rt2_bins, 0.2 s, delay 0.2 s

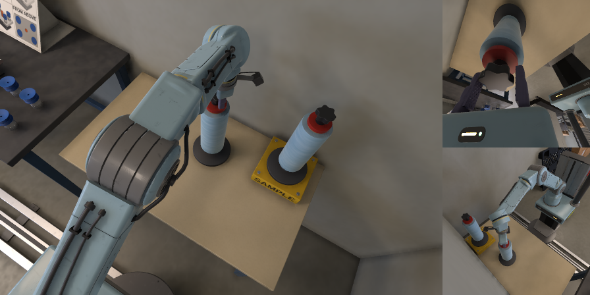R 702 13 1075, 0 -1 -100, -60 -80 0, 56. Camera 304 -171 1648, 43 18 -88, 50 -86 7

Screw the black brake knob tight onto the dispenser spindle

0 128 128 128 128 128 129 128
